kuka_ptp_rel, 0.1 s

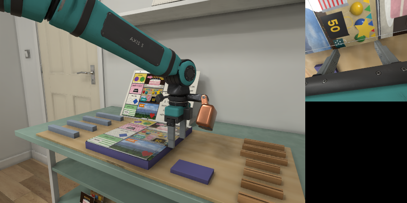R joints 37 8 105 0 67 69, 579 -393 45, 0 0 -100, 96 -28 0, 82. Camera -8 -464 288, 95 26 -19, 26 -97 0

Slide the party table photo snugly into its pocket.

; hold
